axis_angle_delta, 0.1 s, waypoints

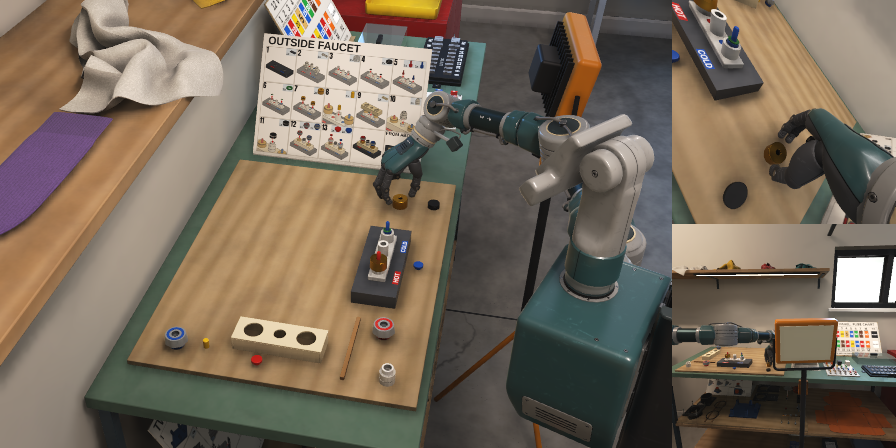R 594 -469 42, -1 -1 -100, 64 77 -1, 44, tips 15 17 124, 24 76 126, 6 77 125, -10 41 66, -21 39 59. Base. Camera -121 940 1152, 42 -67 -60, -85 -53 0

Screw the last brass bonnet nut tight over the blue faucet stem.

position: 0.1 0.1 -0.7; rotation: -0.64 -0.72 -0.28 0.1; gripper: 3.6; thumb: 0.1 0.5 0.0; index: 0.0 -0.5 0.0; middle: 0.0 -0.4 0.0; ring: 0.0 0.0 -0.1; little: 0.0 0.0 0.0
base: 0.0 0.0 0.0
